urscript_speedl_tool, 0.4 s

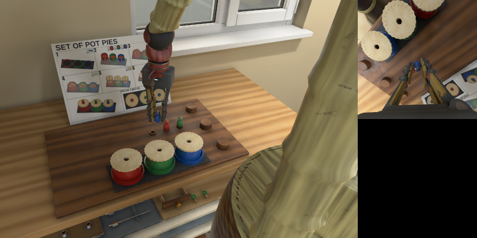R -42 538 746, -1 100 2, -97 -1 24, 23. Base. Camera 651, 3 59 80, 100 -6 0

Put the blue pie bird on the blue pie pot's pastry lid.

speedl(in_tool([0.099, -0.201, -0.077, 0.00, 0.00, 0.00]), a=5)
rq_move(216)
set_base([0.000, 0.000, 0.000])
